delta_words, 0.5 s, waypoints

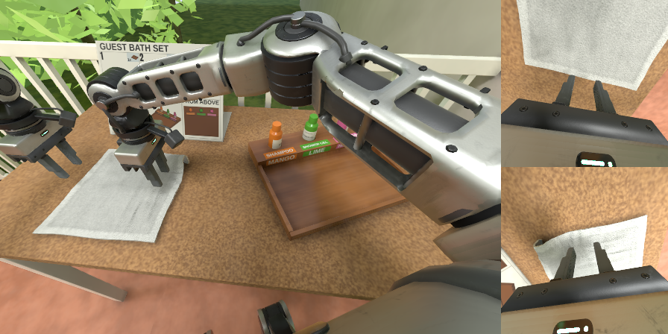R -217 364 307, 0 100 0, -10 0 -100, 35. L -453 364 333, 0 100 0, -10 0 -100, 36. Base. Head -19 48. Camera 434, 0 74 67, 100 0 0

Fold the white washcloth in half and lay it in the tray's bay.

R right 5 down 52 near 5 tipaway 0 L right 2 down 52 near 3 cw 1 B500500500 E501499
